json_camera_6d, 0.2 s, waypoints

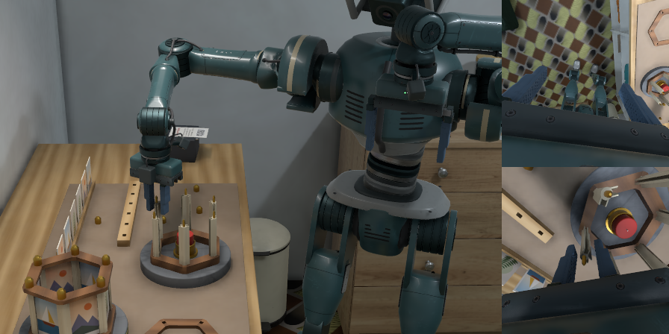R -212 90 1695, -2 91 42, 89 21 -41, 28. L 262 -31 1262, -2 91 42, -93 -18 33, 110. Base. Camera 934, 2 -91 -42
{"right": {"position": [-0.212, 0.090, 1.695], "rotation": [0.455, -0.370, 0.810, 0.890, 0.207, -0.405], "gripper": 0.028}, "left": {"position": [0.262, -0.031, 1.262], "rotation": [-0.376, 0.380, -0.845, -0.926, -0.176, 0.333], "gripper": 0.110}, "base": [0.000, 0.000, 0.000]}

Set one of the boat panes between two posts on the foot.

{"right": {"position": [-0.212, 0.080, 1.690], "rotation": [0.460, -0.369, 0.808, 0.888, 0.209, -0.410], "gripper": 0.028}, "left": {"position": [0.262, -0.031, 1.262], "rotation": [-0.376, 0.380, -0.845, -0.926, -0.176, 0.333], "gripper": 0.110}, "base": [0.000, 0.000, 0.001]}
